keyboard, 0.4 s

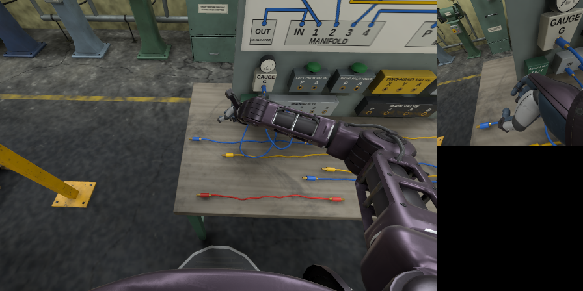R 10 503 461, -71 69 15, 44 28 85, 17, tips 14 19 90, 14 61 91, 6 37 63, -8 34 56, -18 33 51. Base. Head 2 56. Camera 1446, 0 83 56, 100 0 0

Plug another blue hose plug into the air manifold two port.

> a27 f49 i7 q12 l7
